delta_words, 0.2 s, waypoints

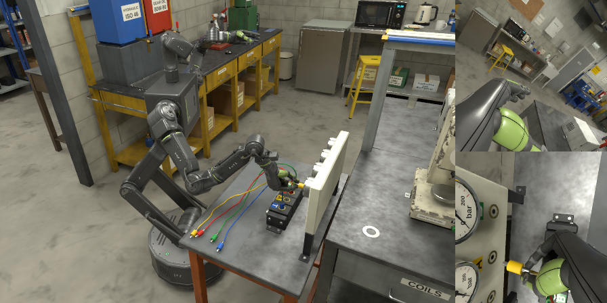R 227 764 957, 89 41 22, -27 83 -48, 0, tips 16 36 124, 16 56 125, 6 44 66, -10 42 59, -22 40 54. L 128 422 1757, 92 21 -32, -33 -1 -94, 96, tips 15 12 123, 21 -106 124, 4 -106 125, -13 -107 122, -28 -104 102. Base. Camera 947, -2 54 84, 100 3 0

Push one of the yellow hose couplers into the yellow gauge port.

R right 12 down 15 near 8 tipaway 2 cw 3 open 1t500507498i501493498m500500499r500500499l500501499 L right 0 B500500500
